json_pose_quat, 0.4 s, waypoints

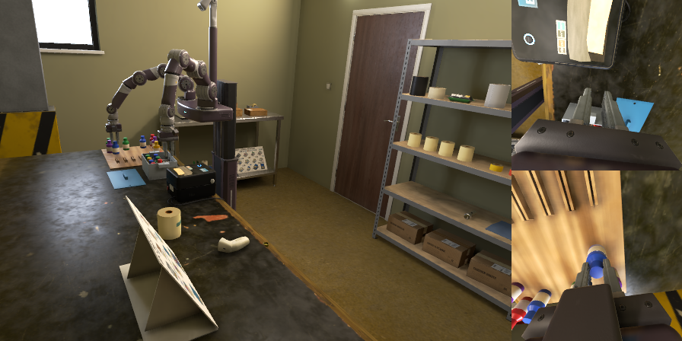R 529 -298 984, 0 0 -100, 100 0 0, 25. L 359 395 1082, 0 0 -100, 100 -1 0, 22. Base. Camera 833 2115 1622, -48 -81 -33, -87 49 5
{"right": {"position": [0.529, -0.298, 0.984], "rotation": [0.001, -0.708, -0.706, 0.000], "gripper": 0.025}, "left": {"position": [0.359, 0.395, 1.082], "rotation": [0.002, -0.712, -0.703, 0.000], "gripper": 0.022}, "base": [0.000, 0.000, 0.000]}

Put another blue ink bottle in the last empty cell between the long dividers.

{"right": {"position": [0.524, -0.284, 1.068], "rotation": [0.000, -0.713, -0.701, -0.004], "gripper": 0.000}, "left": {"position": [0.358, 0.396, 1.082]}}
